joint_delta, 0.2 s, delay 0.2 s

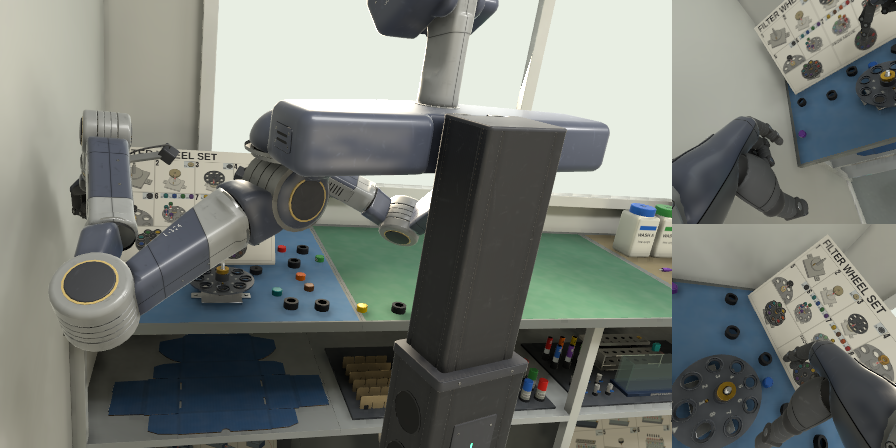R joints -6 60 -55 78 26 -84 39, 535 113 142, 0 0 -100, 92 39 0, 96, tips 16 -11 123, 22 103 125, 6 100 126, -10 40 66, -22 39 60. L joints 103 70 -66 115 77 -83 5, 372 421 217, 0 0 -100, -100 0 0, 54, tips 15 1 124, 15 -94 125, 6 -43 75, -10 -40 66, -21 -39 59. Torso joints 611. Base. Camera -666 556 613, 82 -48 -32, -47 -88 11

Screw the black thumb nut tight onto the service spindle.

R511494500497514518467485t498514501i501489501m500493500r500500500l500500500 L500500500500500500501501t500501500i500500500m500500499r500500500l500500500 B500500500
